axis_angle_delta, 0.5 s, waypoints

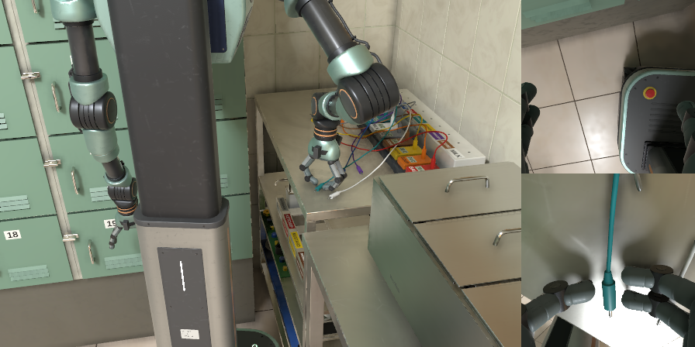R 145 -322 883, -6 4 -100, -49 -87 -1, 21, tips 0 -20 129, 12 19 131, -12 19 131. L 216 263 608, 15 3 -99, 0 -100 -3, 126, tips 0 75 145, 12 -74 147, -12 -74 147. Base. Camera -1131 -301 1641, 87 10 -49, 10 -99 -3

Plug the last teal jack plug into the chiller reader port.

right position: 0.0 0.0 -0.1; rotation: -0.82 -0.55 -0.14 0.1; gripper: 1.1; thumb: 0.0 0.5 0.0; index: 0.0 -0.7 0.0; middle: 0.0 -0.7 0.0
left position: 0.0 0.0 0.0
